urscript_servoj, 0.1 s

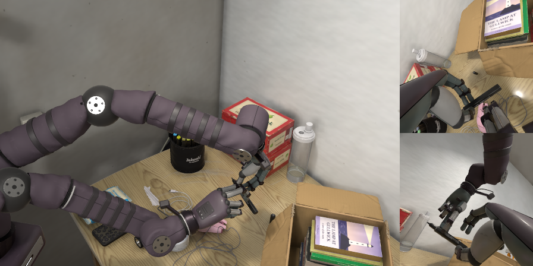R joints -70 97 -49 69 31 -48 30, 695 365 206, 64 61 -47, 47 17 86, 34, tips 16 18 140, 24 66 140, 6 66 140, -9 32 70, -22 32 63. L joints 18 51 19 56 -53 72 46, 700 429 203, -41 -12 -90, -68 -62 39, 9, tips 15 -30 139, 24 -54 140, 6 -54 140, -9 -36 57, -23 -36 51. Torso joints 519. Camera 721 -444 1016, -13 80 -58, 98 17 1
servoj([-1.2281, 1.6884, -0.8583, 1.2015, 0.5381, -0.8418, 0.5259]) # right
rq_move(180) # right
set_thumb([0.016, 0.018, 0.140]) # right
set_index([0.024, 0.066, 0.140]) # right
set_middle([0.006, 0.066, 0.140]) # right
set_ring([-0.009, 0.032, 0.070]) # right
set_little([-0.022, 0.032, 0.063]) # right
servoj([0.3123, 0.8979, 0.3267, 0.9760, -0.9329, 1.2588, 0.7947]) # left
rq_move(235) # left
set_thumb([0.015, -0.030, 0.139]) # left
set_index([0.024, -0.054, 0.140]) # left
set_middle([0.006, -0.054, 0.140]) # left
set_ring([-0.009, -0.036, 0.057]) # left
set_little([-0.023, -0.036, 0.051]) # left
set_torso([0.519])

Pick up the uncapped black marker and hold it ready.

servoj([-1.1893, 1.7155, -0.8533, 1.1093, 0.5571, -0.8063, 0.4856]) # right
rq_move(195) # right
set_thumb([0.016, 0.022, 0.139]) # right
set_index([0.024, 0.065, 0.140]) # right
set_middle([0.006, 0.065, 0.140]) # right
set_ring([-0.009, 0.032, 0.069]) # right
set_little([-0.022, 0.031, 0.063]) # right
servoj([0.3118, 0.9009, 0.3270, 0.9715, -0.9333, 1.2601, 0.7934]) # left
rq_move(255) # left
set_thumb([0.016, -0.041, 0.136]) # left
set_index([0.022, -0.049, 0.138]) # left
set_middle([0.006, -0.050, 0.138]) # left
set_ring([-0.009, -0.037, 0.057]) # left
